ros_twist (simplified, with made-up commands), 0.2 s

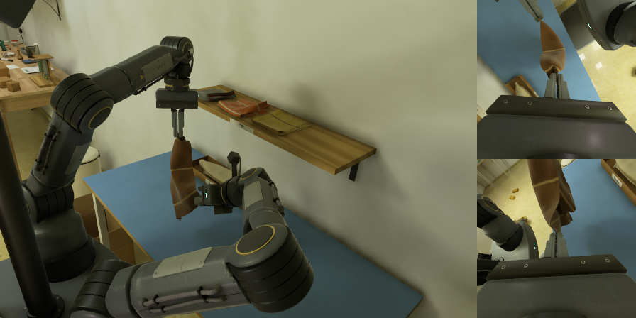R 378 -39 232, -11 81 -58, 93 -11 -34, 2. L 411 115 365, -9 -13 -99, -80 59 0, 3. Base. Camera -75 -664 784, 60 64 -48, 75 -66 6

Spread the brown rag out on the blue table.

right_twist: {linear: {x: 0.007, y: -0.086, z: 0.063}, angular: {x: -0.41, y: -0.20, z: 0.13}}
right_gripper: {position: 0.000}
left_twist: {linear: {x: -0.012, y: -0.003, z: -0.025}, angular: {x: -0.13, y: 0.06, z: 0.51}}
left_gripper: {position: 0.000}
cmd_vel: {linear: {x: 0.000, y: 0.000}, angular: {z: 0.00}}
